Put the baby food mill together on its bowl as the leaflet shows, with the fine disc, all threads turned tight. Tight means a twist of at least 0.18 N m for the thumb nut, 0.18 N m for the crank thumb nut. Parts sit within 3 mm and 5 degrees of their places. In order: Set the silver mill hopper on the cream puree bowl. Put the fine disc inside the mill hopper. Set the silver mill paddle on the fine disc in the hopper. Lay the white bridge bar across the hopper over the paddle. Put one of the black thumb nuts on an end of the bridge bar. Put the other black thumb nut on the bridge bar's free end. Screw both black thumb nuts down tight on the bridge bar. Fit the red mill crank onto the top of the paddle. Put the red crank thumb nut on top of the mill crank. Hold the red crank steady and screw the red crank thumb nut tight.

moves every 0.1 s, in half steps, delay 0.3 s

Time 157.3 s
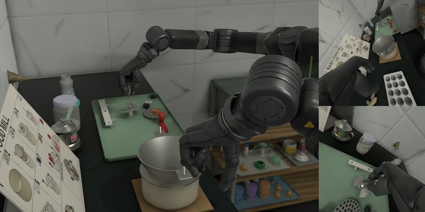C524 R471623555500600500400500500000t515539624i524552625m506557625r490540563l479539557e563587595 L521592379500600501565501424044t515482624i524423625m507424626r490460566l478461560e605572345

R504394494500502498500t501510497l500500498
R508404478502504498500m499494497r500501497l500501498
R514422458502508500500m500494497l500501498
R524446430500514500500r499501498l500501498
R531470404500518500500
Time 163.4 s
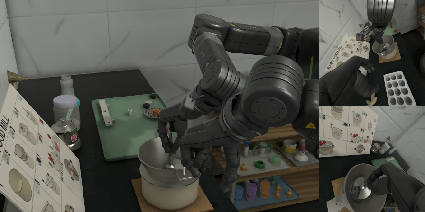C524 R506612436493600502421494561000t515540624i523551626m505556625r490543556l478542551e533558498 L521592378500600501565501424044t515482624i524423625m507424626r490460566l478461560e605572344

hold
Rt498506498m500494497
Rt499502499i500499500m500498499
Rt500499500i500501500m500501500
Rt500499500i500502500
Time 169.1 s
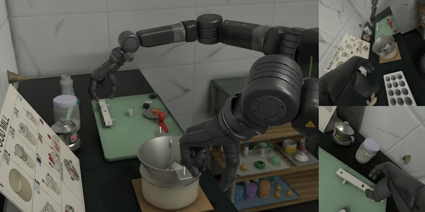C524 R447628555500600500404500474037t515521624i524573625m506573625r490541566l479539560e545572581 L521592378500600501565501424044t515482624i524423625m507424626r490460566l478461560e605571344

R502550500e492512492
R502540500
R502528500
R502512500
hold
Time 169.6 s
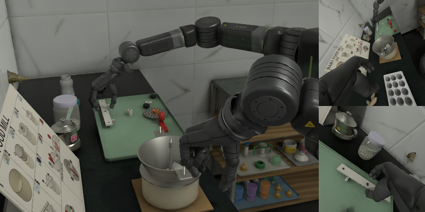C524 R447639555500600500404500474037t515521624i524573625m506573625r490541566l479539560e544574580 L521592378500600501565501424044t515482624i524423625m507424626r490460566l478461560e605571344

hold
Rt500503500i500497500m500498500
Rt500508500i500492500m500492500
Rt500511500i500489500m500489500
Rt501504500i500499500m500499500r500500499l500500499
Ri500499500m500499500r499500500l500501500
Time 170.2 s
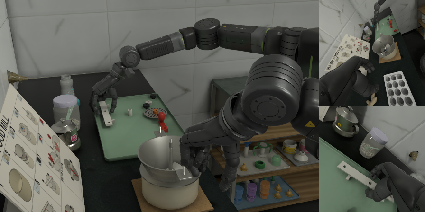C524 R447642555500600500404500474034t515522624i524571625m506572625r490541566l479539560e544576579 L521592378500600501565501424044t515482624i524423625m507424626r490460566l478461560e605571344

Rt500502499i500497499m500498499
Rt500507498i499494499m500495499r500500498l500500498
Rt500508498m500495499r500500497l500500497
R502494498t501508498l501500497
R502476498i500496499r500500497l501501497
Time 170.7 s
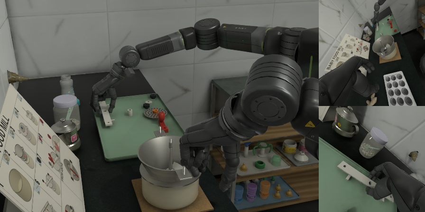C524 R447642555500600500404500474022t515528624i524565625m506565625r490541566l479540559e544576579 L521592378500600501565501424044t515482624i524423625m507424626r490460566l478461560e605571344

R502454500r500500497
R504426498l500500498
R508408492r500500497l500500498
R516412472
R528430450r500501497l500501498
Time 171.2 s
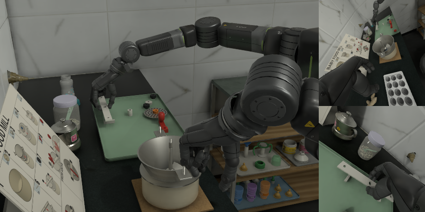C524 R447636555500600500404500474020t515529624i524564625m506564625r490540561l479540555e544574580 L521592378500600501565501424044t515482624i524423625m507424626r490460566l478461560e605571344

R541446420e506466504
R553458398
R559464386r500501499l500501499
R561468384
R559466384e486474474
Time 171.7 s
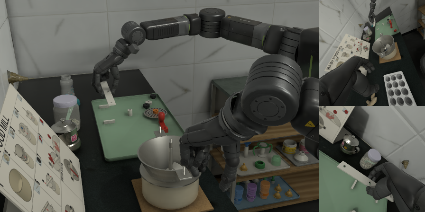C524 R453617541499600500404500474020t515529624i524564625m506564625r490541557l478541552e547566583 L521592378500600501565501424044t515482624i524423625m507424626r490460566l478461560e605571344

R559466384r500501499e480466466
R561466384
R561468384
R561466384
R561468384e470464432
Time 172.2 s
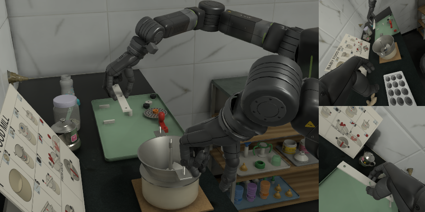C524 R469609510499600500404499474020t515529624i524564625m506564625r490542556l478542551e545559578 L521592378500600501565501424044t515482624i524423625m507424626r490460566l478461560e605571344

R559468386e471462426
R561468386e473464418
R559470388e477466414
R557478392e479472408
R553482400e485476412
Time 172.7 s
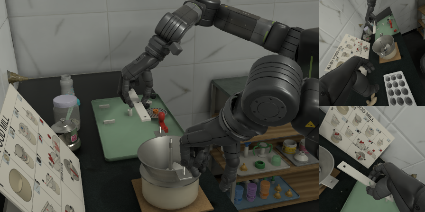C524 R482602482500600500404500474020t515529624i524564625m506564625r490543556l478542551e537551562 L521592378500600501565501424044t515482624i524423625m507424626r490460566l478461560e605571344

R551490404498500498500e489482414
R549494408
R547496412
R540506428
R530512448
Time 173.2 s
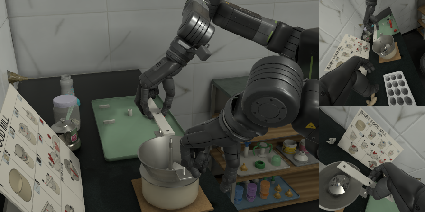C524 R498596451500600500403500474020t515529624i524564625m506564625r490543556l478542551e532544539 L521592378500600501565501424044t515482624i524423625m507424626r490460566l478461560e605571344

R516522474
R506526492e498508486
R502518502
hold
R502498502
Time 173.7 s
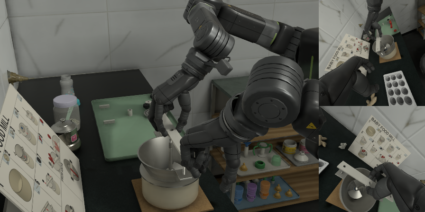C524 R505600436501600500403501474020t515529624i524564625m506564625r490543556l478542551e531544523 L521592378500600501565501424044t515482624i524423625m507424626r490460566l478461560e605571344

hold
hold
Rt502507499m500496498
R500498506
hold
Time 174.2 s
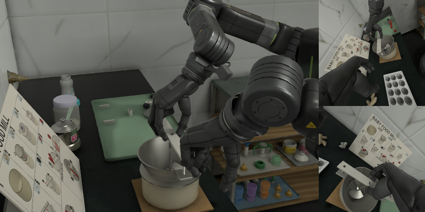C524 R505602436501600500404500474020t515529624i524564625m506564625r490543556l478542551e531545522 L521592378500600501565501424044t515482624i524423625m507424626r490460566l478461560e605571344

R500498506
hold
hold
hold
R500510504500496498500
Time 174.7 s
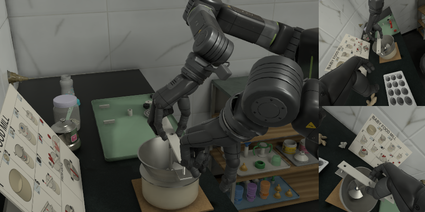C524 R505602437501600500404500474020t516529624i524564625m507564625r490543556l478542551e531545523 L521592378500600501565501424044t515482624i524423625m507424626r490460566l478461560e605571344

R500522504498492496500
R500524506498494496500
R500518504
R500514502t499508498
R502512502
hold
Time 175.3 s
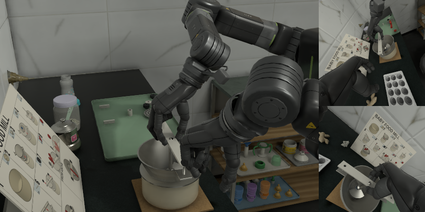C524 R505606437503600499405502470020t516529624i524564625m507564625r490543556l478542551e530547524 L521592378500600501565501424044t515482624i524423625m507424626r490460566l478461560e605571344

R502500504
hold
hold
R502506502
R502514502
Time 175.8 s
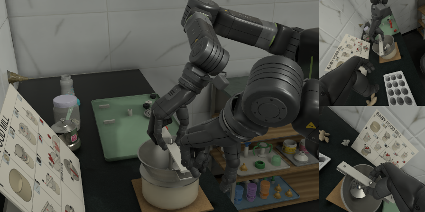C524 R505609437503600499405502470020t516529624i524564625m507564625r490543556l478542551e530549524 L521592378500600501565501424044t515482624i524423625m507424626r490460566l478461560e605571344

R500518502
R500514502
R502508502
hold
hold
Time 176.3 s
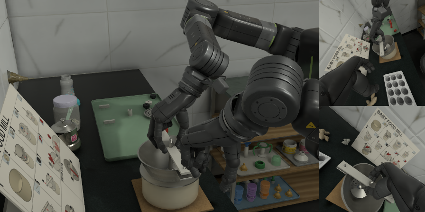C524 R505611437503600499405503470020t516529624i524564625m507564625r490543556l478542551e529550524 L521592378500600501565501424044t515482624i524423625m507424626r490460566l478461560e605571344

hold
Rt500504499i500498500m500499500
Rt501500500i500499500m500499500
Rt500499500i500501500m500501500
Rt500498500i500502500m500502500
Rt500498500i500503500m500503500
Rt500497500i500503500m500503500
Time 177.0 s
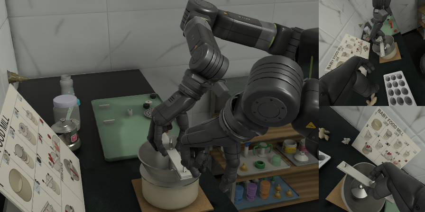C524 R505613437503600499405502470022t516528624i524564626m507564625r490543556l478542551e529551524 L521592378500600501565501424044t515482624i524423625m507424626r490460566l478461560e605571344

Rt500496500i500505500m500504500r500499502l501498502
Rt499497500m500504500r500498506l500499502
Rl500498505
Rl500500504
Rr500500502l500499502
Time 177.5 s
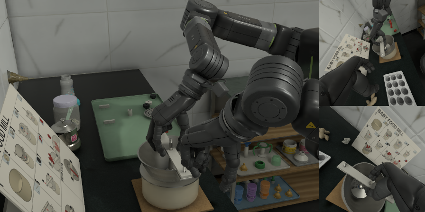C524 R505613437503600499405502470031t516524624i524570626m507569625r490542557l478541552e529551524 L521592378500600501565501424044t515482624i524423625m507424626r490460566l478461560e605571344

Rr500500502l500500502
Rr500500502
Rr500500502
Rr500500502l501500502
R500484504
R500460504500498500500e506480504
R502438506500494500500l500499501e510468512
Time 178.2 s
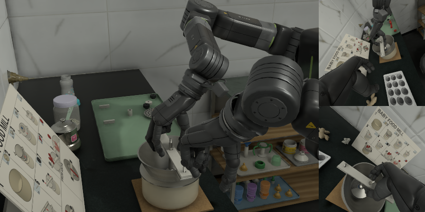C524 R505613437503600499405502470033t515522624i524571626m507571625r490540565l478540558e529551524 L521592378500600501565501424044t515482624i524423625m507424626r490460566l478461560e605571344

R502430514500492500500e512464520
R498442534500490500500e508478540
R494464562500488500500e504494566
R493490592500486500500e507506598
R491506616498484500500e513520620
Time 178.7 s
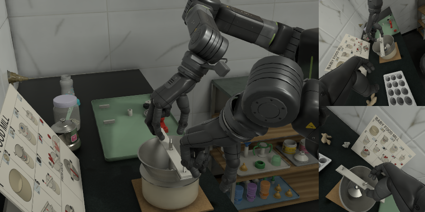C524 R505600439503600499406502466033t515522624i524571626m507571625r490540566l478539560e531545527 L521592378500600501565501424044t515482624i524423625m507424626r490460566l478461560e605571344

R491516630500482500500e523532634
R489518634500480500500e537534634
R489520632500480500500
R489520632500480500500
R491518632500480500500
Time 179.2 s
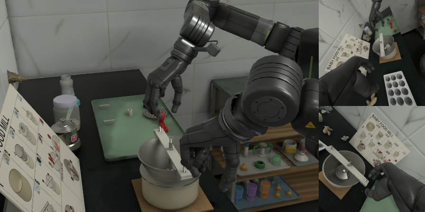C524 R502600466502600499412502453033t515522624i524571626m507571625r490540566l478539560e534548554 L521592378500600501565501424044t515482624i524423625m507424626r490460566l478461560e605571344

R489518634500480502500e577542601
R489518632500480502500
R491518632502480500500
R489520632502480500500
R489520632500480500500
